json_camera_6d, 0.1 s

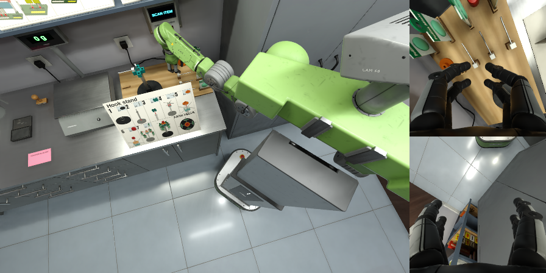R 850 -217 988, 2 31 95, -81 -55 20, 126, tips 18 -74 147, 18 74 147, -18 74 147, -18 -74 147. L -155 -393 1071, 8 22 97, -29 94 -19, 25, tips 18 21 146, 18 -21 147, -18 -21 146, -18 21 147. Base. Camera 1032, -2 -31 -95
{"right": {"position": [0.850, -0.217, 0.988], "rotation": [-0.583, 0.776, -0.241, -0.813, -0.548, 0.199], "gripper": 0.126, "thumb": [0.018, -0.074, 0.147], "index": [0.018, 0.074, 0.147], "middle": [-0.018, 0.074, 0.147], "ring": [-0.018, -0.074, 0.147]}, "left": {"position": [-0.155, -0.393, 1.071], "rotation": [0.955, 0.266, -0.135, -0.288, 0.939, -0.189], "gripper": 0.025, "thumb": [0.018, 0.021, 0.146], "index": [0.018, -0.021, 0.147], "middle": [-0.018, -0.021, 0.146], "ring": [-0.018, 0.021, 0.147]}, "base": [0.000, 0.000, 0.000]}

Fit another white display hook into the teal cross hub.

{"right": {"position": [0.850, -0.217, 0.987], "rotation": [-0.582, 0.776, -0.243, -0.813, -0.547, 0.199], "gripper": 0.126, "thumb": [0.018, -0.074, 0.147], "index": [0.018, 0.074, 0.147], "middle": [-0.018, 0.074, 0.147], "ring": [-0.018, -0.074, 0.147]}, "left": {"position": [-0.155, -0.394, 1.092], "rotation": [0.993, 0.028, -0.118, -0.053, 0.975, -0.216], "gripper": 0.026, "thumb": [0.018, 0.021, 0.147], "index": [0.018, -0.020, 0.146], "middle": [-0.018, -0.020, 0.146], "ring": [-0.018, 0.021, 0.147]}, "base": [0.000, 0.000, 0.000]}
